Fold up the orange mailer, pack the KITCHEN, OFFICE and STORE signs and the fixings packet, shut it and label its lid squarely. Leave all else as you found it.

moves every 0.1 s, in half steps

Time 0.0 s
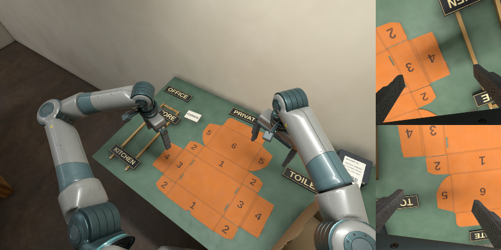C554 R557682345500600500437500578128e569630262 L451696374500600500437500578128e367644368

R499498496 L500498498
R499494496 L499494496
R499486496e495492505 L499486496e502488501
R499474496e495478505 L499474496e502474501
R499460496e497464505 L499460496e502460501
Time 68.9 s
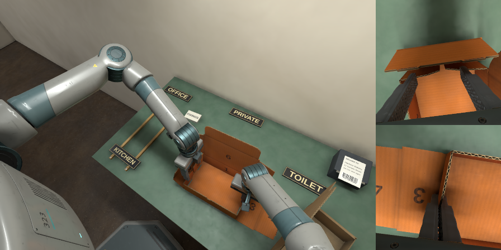C554 R538733315500600500415500552003e549621244 L485717344500600500553500585080e428611395

R500512500
R500514500 L499504501
L499464499e503474500
L498418493500498500497e497440506
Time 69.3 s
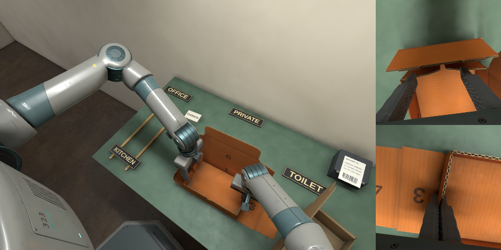C554 R538733315500600500415500552003e549621244 L485715344500600500553500585080e428610395

L495384493497492497500
L486382495491480495486
L468410506481456488500
L451440515471432481489
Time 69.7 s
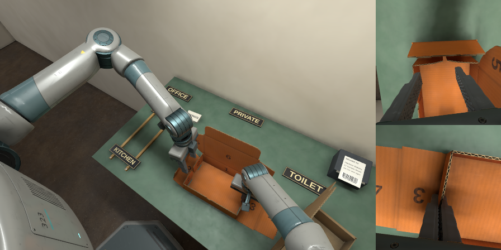C554 R538733315500600500415500552003e549620245 L482698344505600495540503592052e423599400

L437464521462416476500e345518589
Re499512501 L430480523458406472495e324540585
L430496523458406472500e315562575
L430510523458406472500e311582558
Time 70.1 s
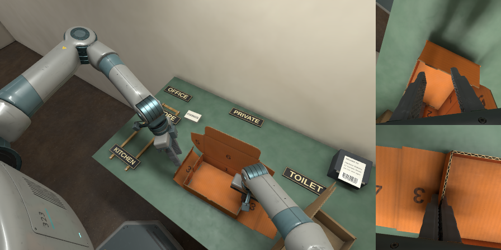C554 R538733315500600500415500552003e549621244 L472695348526595481493522597047e398604413

L430526526456408474500
L430540526456408474500
L439554525461412475500
L450570519464418475500
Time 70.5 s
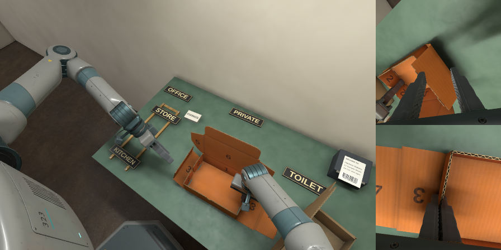C554 R538733315500600500415500552003e549621244 L461702352550584479454546576047e368622418

L471586511468426479500
R500514497 L485594505474436481500
L496574502482456487500
hold
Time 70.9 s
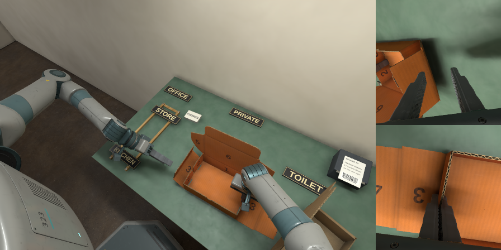C554 R538733315500600500415500552003e549621244 L458715353563577486438560550047e350644411

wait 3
L501500499500500500500
hold
hold
L501500499
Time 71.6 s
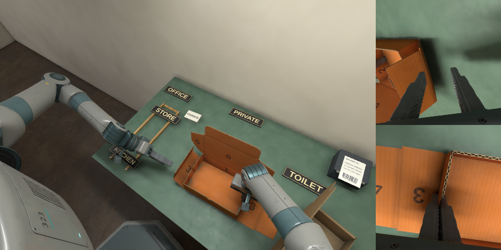C554 R538733315500600500415500552003e549621244 L459716353564576487437561548047e348647410

hold
hold
L518514489e525508499
L533524482500502500500
L544522473
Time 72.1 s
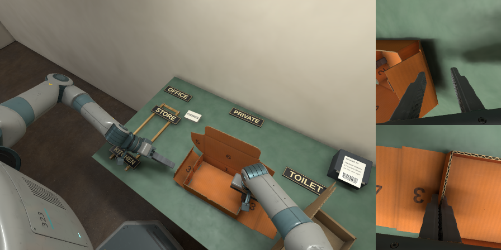C554 R538733315500600500415500552003e549621244 L462718351564576487438561549047e351648409

L545510471
L547496470
L550486470
L555482466
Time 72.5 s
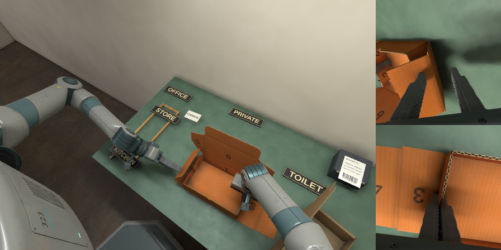C554 R538733315500600500415500552003e549621244 L469718346564576487438561549047e360652408

L558484464e575512493
L558486464e575510490
L555490464e573510488
L552492467502500504500
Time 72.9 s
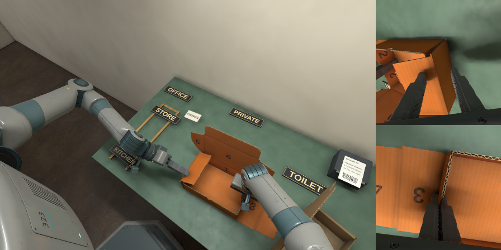C554 R538733315500600500415500552003e549621244 L478716341564576487437561549046e371654406

L548496468505498507500
L539500476511496518500
L528504482518496530503
L518508489523494540500
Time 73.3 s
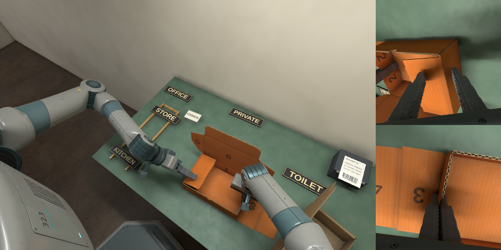C554 R538733315500600500415500552003e549621244 L484716337556583493431551551049e386654403

L510510493526494543500e635460472
L504506496520496535500e601466476
hold
hold
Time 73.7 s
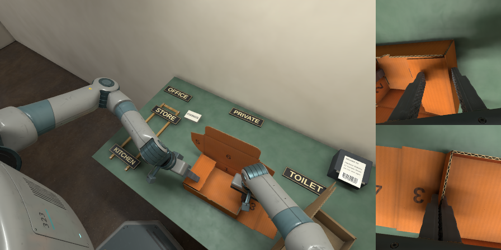C554 R538733315500600500415500552003e549621244 L485717336541591503422533554049e403649399

hold
hold
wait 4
L499502501
L497502500
